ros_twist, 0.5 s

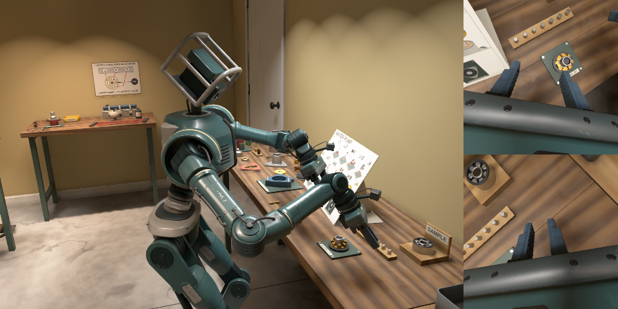R 588 -277 103, 57 -8 -82, -15 -99 -1, 22. L 486 -58 165, 51 -21 -83, -37 -93 1, 63. Base. Camera 302 -1280 676, -11 95 -29, 99 11 -3

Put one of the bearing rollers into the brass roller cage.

right_twist: {linear: {x: 0.125, y: 0.137, z: -0.059}, angular: {x: 0.00, y: -0.03, z: -0.02}}
right_gripper: {position: 0.022}
left_twist: {linear: {x: -0.055, y: 0.239, z: 0.002}, angular: {x: 0.01, y: 0.00, z: 0.00}}
left_gripper: {position: 0.063}
cmd_vel: {linear: {x: 0.000, y: 0.000}, angular: {z: 0.000}}
